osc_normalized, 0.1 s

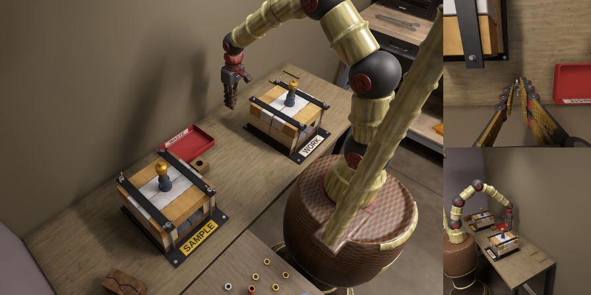R 620 -31 140, 1 0 -100, -9 100 0, 13. Base. Camera -110 685 981, 50 -45 -74, -67 -74 0

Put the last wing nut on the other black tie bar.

[-0.031, -0.026, 0.051, 0.000, -0.005, 0.226, 0.90, 0.000, 0.000, 0.000]
